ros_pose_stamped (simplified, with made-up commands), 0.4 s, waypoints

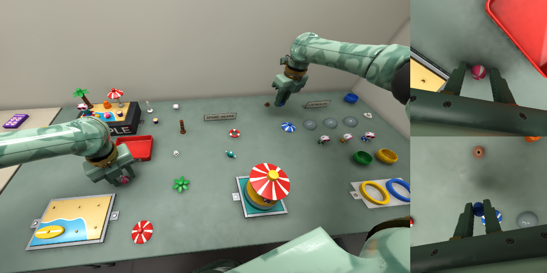R 572 -497 78, 1 1 -100, 0 -100 -1, 17. L 480 138 17, -1 0 -100, 27 -96 0, 41. Base. Head -20 50. Camera 178 -26 496, 60 -22 -77, -34 -94 0
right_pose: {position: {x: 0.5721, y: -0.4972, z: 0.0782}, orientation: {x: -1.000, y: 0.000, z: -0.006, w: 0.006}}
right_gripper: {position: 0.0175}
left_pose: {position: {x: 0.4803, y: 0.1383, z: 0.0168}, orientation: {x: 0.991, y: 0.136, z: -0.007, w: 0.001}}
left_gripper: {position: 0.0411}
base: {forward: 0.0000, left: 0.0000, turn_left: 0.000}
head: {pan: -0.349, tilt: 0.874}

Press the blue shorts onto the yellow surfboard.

right_pose: {position: {x: 0.5697, y: -0.4980, z: 0.1012}, orientation: {x: -1.000, y: 0.000, z: -0.004, w: 0.006}}
right_gripper: {position: 0.0003}
left_pose: {position: {x: 0.4798, y: 0.1383, z: 0.0132}, orientation: {x: 0.991, y: 0.134, z: -0.005, w: 0.001}}
base: {forward: 0.0000, left: -0.0001, turn_left: 0.000}
